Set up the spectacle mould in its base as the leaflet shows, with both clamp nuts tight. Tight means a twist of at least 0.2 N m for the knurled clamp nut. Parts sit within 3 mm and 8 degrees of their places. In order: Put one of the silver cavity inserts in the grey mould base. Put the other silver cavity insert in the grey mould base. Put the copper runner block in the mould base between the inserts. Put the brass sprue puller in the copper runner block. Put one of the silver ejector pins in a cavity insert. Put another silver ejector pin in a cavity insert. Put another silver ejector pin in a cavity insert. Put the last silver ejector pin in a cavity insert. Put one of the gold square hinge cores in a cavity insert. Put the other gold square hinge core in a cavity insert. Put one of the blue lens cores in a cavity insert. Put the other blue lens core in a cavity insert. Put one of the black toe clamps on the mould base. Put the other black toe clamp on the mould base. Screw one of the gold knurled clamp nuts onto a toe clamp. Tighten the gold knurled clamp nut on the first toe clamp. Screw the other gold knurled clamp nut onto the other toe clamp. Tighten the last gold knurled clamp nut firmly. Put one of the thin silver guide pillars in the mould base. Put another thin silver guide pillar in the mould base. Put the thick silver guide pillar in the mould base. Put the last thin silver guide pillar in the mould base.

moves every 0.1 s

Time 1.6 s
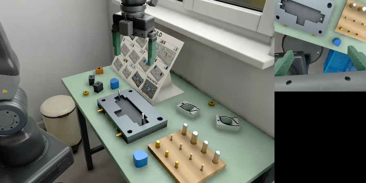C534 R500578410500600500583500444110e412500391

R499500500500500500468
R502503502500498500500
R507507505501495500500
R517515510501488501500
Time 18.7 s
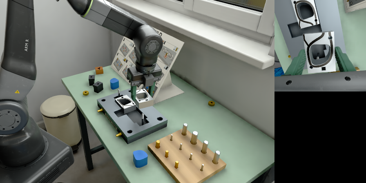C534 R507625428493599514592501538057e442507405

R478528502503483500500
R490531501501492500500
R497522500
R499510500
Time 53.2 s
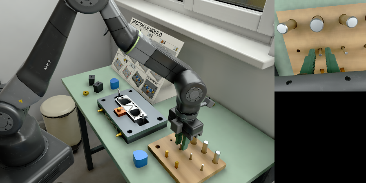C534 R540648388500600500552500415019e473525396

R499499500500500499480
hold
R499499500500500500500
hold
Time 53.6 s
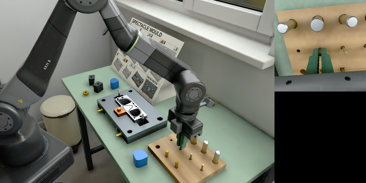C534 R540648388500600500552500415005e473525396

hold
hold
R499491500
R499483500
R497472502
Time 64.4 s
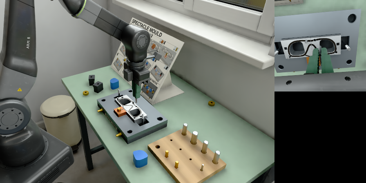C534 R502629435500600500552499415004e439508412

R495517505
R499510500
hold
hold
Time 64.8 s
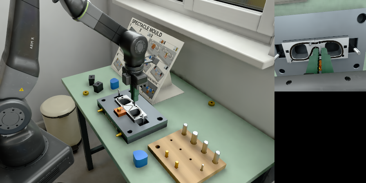C534 R500635437500600500552500415004e441509414

R502501502
R504503503499500501500
R504504503
R503504502
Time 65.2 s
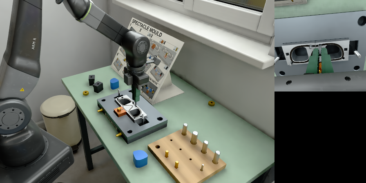C534 R502636438499600499552500415004e443510416

R501504501500500500500
R500504500
hold
hold
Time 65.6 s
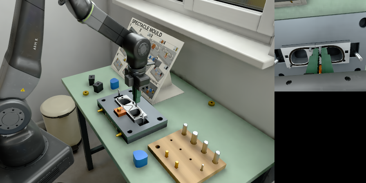C534 R502638439499600499552500415004e444511417

hold
R499505500
R499511500
R499514500
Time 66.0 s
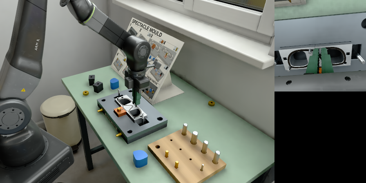C534 R502640439499600499552500415004e446512418

R499513500
R500508500
hold
hold
R500500499500500500515
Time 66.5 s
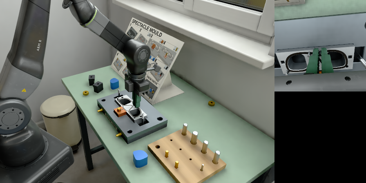C534 R502644439499600499552500415004e448513420

R500500499500500500509
hold
R499500500
hold
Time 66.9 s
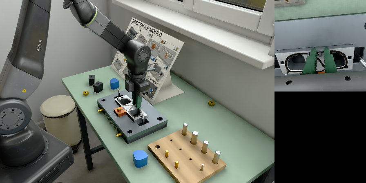C534 R502644439498600499552500415013e448514420

hold
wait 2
R499493499
R500485499
R503474496
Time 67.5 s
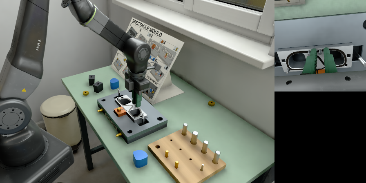C534 R502641439499600499552500415013e446512418

R507470489500500500506
R516478476
R524490463
R529497457
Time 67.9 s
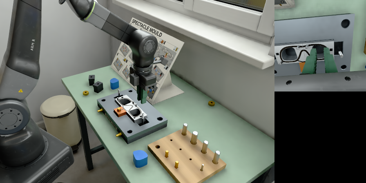C534 R509632429498600499552500415020e445510411

R530498457500500499500
R530498457
R529498457
R529498457
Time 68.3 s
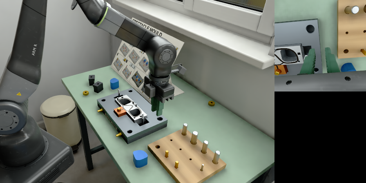C534 R520632413499600500552500415019e453512405

R530498457500500499500
R530498457
R529497457
R529497457
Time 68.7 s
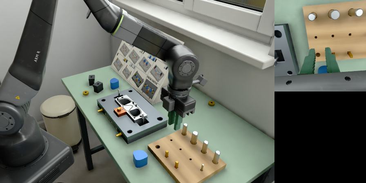C534 R535631392499600500552501415019e462516397

R529498457
R529498457
R528499459500500499500
R524507464
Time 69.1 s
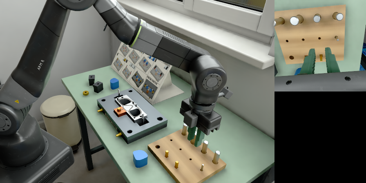C534 R548631374499600500552501415019e471522389

R519515472
R511518484
R503516495
R499509500
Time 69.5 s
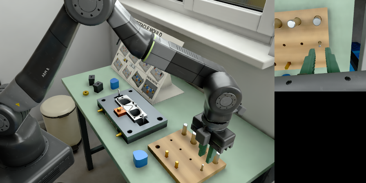C534 R553637366500600500552501415019e478528385

hold
hold
hold
R499505501
R499511501
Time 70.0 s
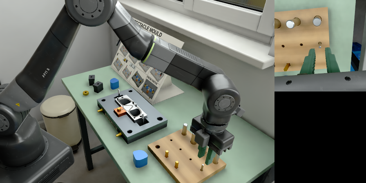C534 R553639366500600500552500415019e478529385

R499517500
R499518500
R499515500
R499508500
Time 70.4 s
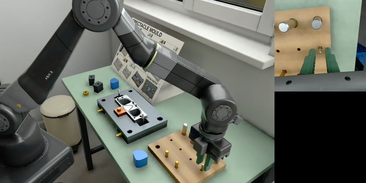C534 R553647366500600500552500415019e481532385

R499502500
hold
hold
R500499500500500500480
hold
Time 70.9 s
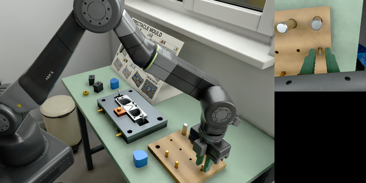C534 R553647366500600500552500415019e482532385

hold
hold
hold
hold
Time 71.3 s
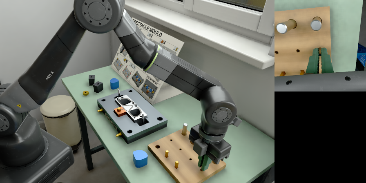C534 R553647366500600500552500415004e482532385

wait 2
R499493500
R498484501
R498474501
R495469504
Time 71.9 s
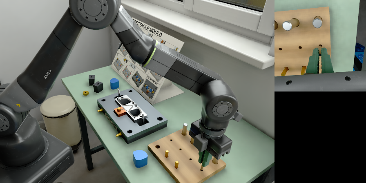C534 R553642366500600500552500415004e479529385

R484474516
R471483529
R464490536
R462492537
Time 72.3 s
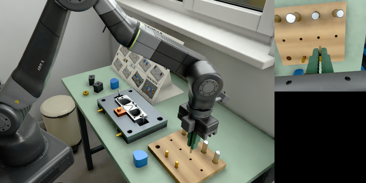C534 R543634377500600500552500415004e469520391

R462493537
R463493537
R463494537
R463494537
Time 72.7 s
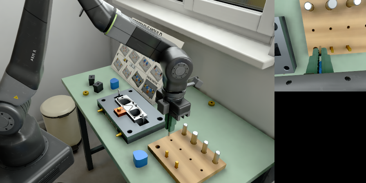C534 R527631393500600500552500415004e456513397

R463493537
R463493537
R463493537
R463495536
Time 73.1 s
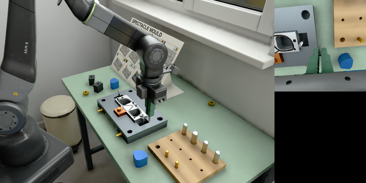C534 R512628409500600500552500415004e443507402

R468504531
R475514524
R487518514
R495516505
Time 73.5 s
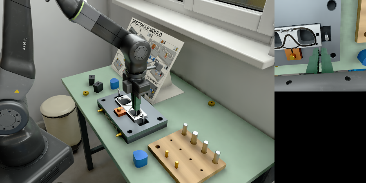C534 R502632419500600500552500415004e439507406

R499510500
hold
hold
hold
R497501503
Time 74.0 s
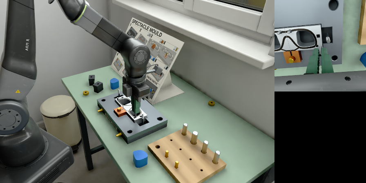C534 R501635419500600500552500415004e441507407

R496502505500500499500
R496503504
R497504501
R499504500
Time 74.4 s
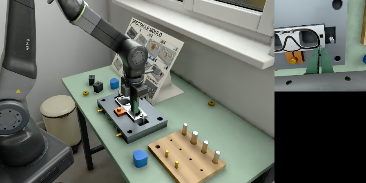C534 R500637421501600500552500415004e441508408

R499504500
hold
R499501500
hold
hold
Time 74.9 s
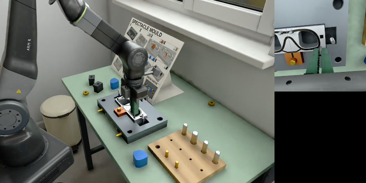C534 R500638421501600500552500415004e442508408

R500506500
R500512500
R499514500
R499512500
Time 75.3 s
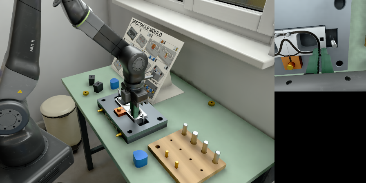C534 R500643421501600500552500415004e445510410

R499507500
hold
hold
R499500499500500500514
R499500499500500500509
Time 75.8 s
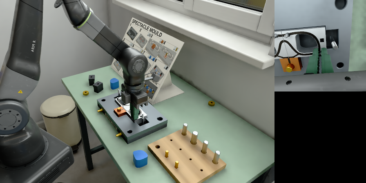C534 R500644421501600500552500415004e446510411

hold
hold
hold
hold
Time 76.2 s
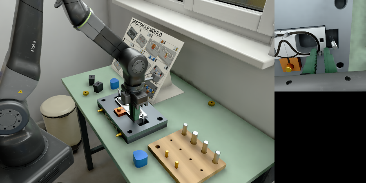C534 R500644421501600500552500415013e446510411

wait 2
R499492500
R500484500500499500500
R502474496500495500500
R506470489500489500507
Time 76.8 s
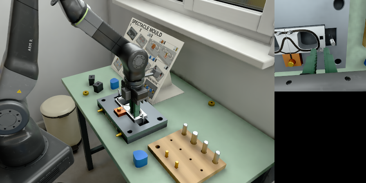C534 R500640420501600500554500416013e442508408

R514478477500476500500
R521491467500463500500
R525497462500458500500
R525497461499457500500
